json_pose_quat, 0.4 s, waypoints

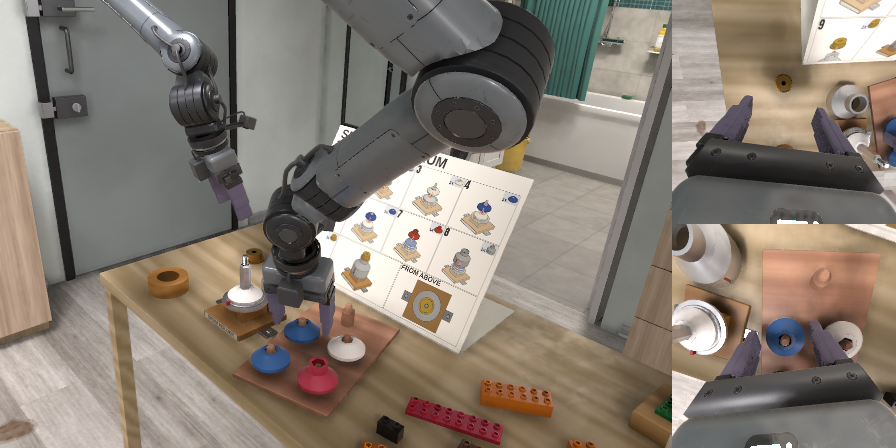R 356 -114 45, 27 15 -95, 48 -88 0, 70. L 426 168 132, 32 -7 -94, -20 -98 0, 84. Base. Camera -156 -654 537, 67 63 -40, 70 -71 6
{"right": {"position": [0.356, -0.114, 0.045], "rotation": [0.038, -0.957, -0.246, -0.149], "gripper": 0.070}, "left": {"position": [0.426, 0.168, 0.132], "rotation": [0.017, 0.981, -0.101, 0.166], "gripper": 0.084}, "base": [0.000, 0.000, 0.000]}

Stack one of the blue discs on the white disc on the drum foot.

{"right": {"position": [0.356, -0.114, 0.035], "rotation": [0.038, -0.957, -0.246, -0.150]}}
